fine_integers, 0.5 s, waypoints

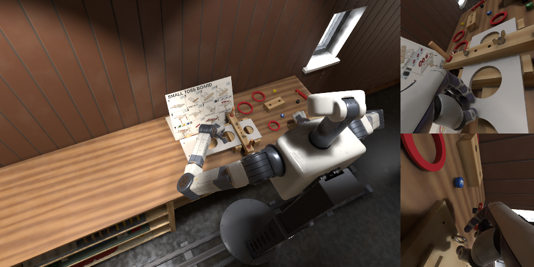R 393 -443 51, -2 -67 -74, 100 -3 0, 15, tips 14 25 124, 15 68 125, 7 44 74, -10 40 66, -21 39 59. L 480 111 80, 5 -10 -99, -49 86 -11, 13, tips 16 -33 124, 21 -61 126, 4 -61 125, -13 -62 122, -27 -64 109. Base. Camera -200 616 1362, 48 -27 -84, -40 -91 6
39267,-44289,5134,18177,17676,-7058,1538,1446,2547,12398,1496,6798,12502,652,4372,7418,-980,3980,6563,-2136,3900,5925,48040,11095,8029,-8003,30068,-1676,1313,1555,-3281,12422,2111,-6085,12587,437,-6103,12510,-1266,-6181,12186,-2716,-6384,10942,0,0,0

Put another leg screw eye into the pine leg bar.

39487,-44952,4102,18158,17700,-7079,1549,1449,2536,12399,1481,6821,12500,645,4313,7363,-981,3981,6539,-2114,3902,5929,47862,11378,6178,-7960,30147,-1625,2745,1227,-1906,12683,2110,-6113,12530,437,-6080,12438,-1268,-6177,12189,-2704,-6384,10943,1,-12,-1
